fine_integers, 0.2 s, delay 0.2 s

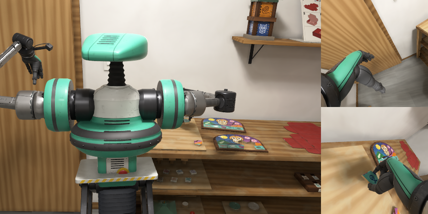R 527 -414 70, 0 -1 -100, 43 -90 1, 23, tips 15 19 124, 15 71 125, 6 44 64, -10 41 57, -21 40 52. L 447 374 328, 1 -1 -100, -100 0 -1, 96, tips 15 12 123, 21 -106 124, 4 -106 125, -13 -107 122, -28 -104 102. Base. Camera -942 15 681, 93 -17 -33, -16 -99 5
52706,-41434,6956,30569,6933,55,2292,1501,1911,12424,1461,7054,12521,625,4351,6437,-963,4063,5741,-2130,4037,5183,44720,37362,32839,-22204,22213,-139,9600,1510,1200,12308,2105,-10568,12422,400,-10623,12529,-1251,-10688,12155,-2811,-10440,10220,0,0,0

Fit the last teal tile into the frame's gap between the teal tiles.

44428,-50055,6987,28710,12627,101,790,1575,2746,12309,1569,6184,12344,626,4451,6303,-1062,4167,5625,-2137,4145,5062,44682,37348,32875,-22193,22200,-131,9600,1510,1201,12308,2105,-10568,12422,400,-10623,12529,-1251,-10688,12155,-2811,-10441,10220,-3,0,4
